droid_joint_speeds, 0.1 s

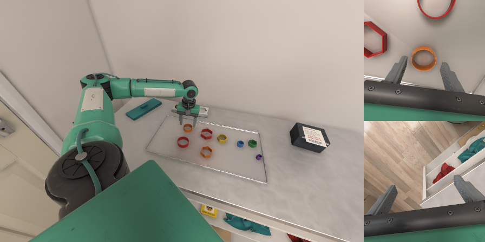R joints 146 80 -125 117 -73 104 -144, 430 -444 265, 0 0 -100, 0 100 0, 110. L joints 87 76 -95 108 87 -83 65, 509 455 51, -1 0 -100, -55 84 0, 64. Torso joints 553. Base. Head 48 41. Camera 110 63 552, 51 56 -65, 74 -67 0

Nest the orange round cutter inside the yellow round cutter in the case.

[0.00, 0.00, 0.00, 0.00, 0.00, 0.00, 0.00, 0.00, -0.06, -0.02, -0.02, -0.03, -0.04, 0.07, 0.00, 0.42, 0.000, 0.000, 0.000, 0.00, 0.00, 0.00]
